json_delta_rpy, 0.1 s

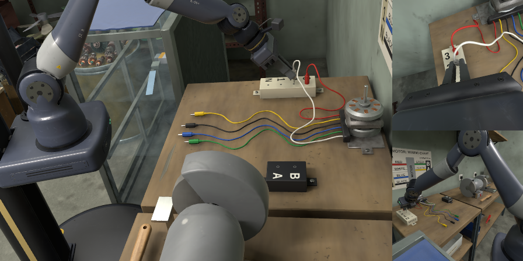R 725 10 71, 63 -18 -76, -27 -96 0, 12. Camera 449 -1005 647, -1 82 -57, 98 -9 -15

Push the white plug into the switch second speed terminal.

{"arm": {"position": {"x": 0.5, "y": 0.2, "z": -2.2}, "rotation": {"roll": 0.3, "pitch": -0.1, "yaw": 0.0}, "grip": 0.00}}
